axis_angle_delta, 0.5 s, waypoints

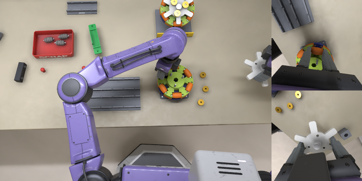R 483 -309 167, 0 0 -100, 91 -42 0, 82. L 484 40 88, -9 4 -100, 90 -41 -10, 35. Base. Camera 142 132 963, 29 1 -96, 5 -100 0

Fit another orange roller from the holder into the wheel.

right position: 0.0 0.1 0.1; rotation: 0.00 0.18 0.98 0.2; gripper: 7.5
left position: 0.1 0.0 -0.4; rotation: 0.63 0.77 -0.07 0.3; gripper: 2.7
base: 0.0 0.0 0.0
